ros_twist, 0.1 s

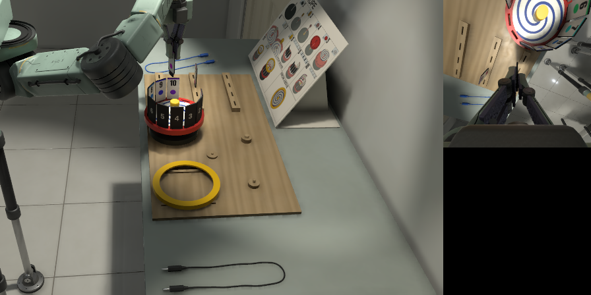R 615 85 184, 0 1 -100, -91 -41 -1, 2. Base. Camera 510 -1135 826, 17 77 -61, 99 -15 9

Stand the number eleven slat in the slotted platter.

twist: {linear: {x: 0.072, y: -0.129, z: 0.101}, angular: {x: 0.01, y: 0.03, z: 1.35}}
gripper: {position: 0.000}
cmd_vel: {linear: {x: 0.000, y: 0.000}, angular: {z: 0.00}}
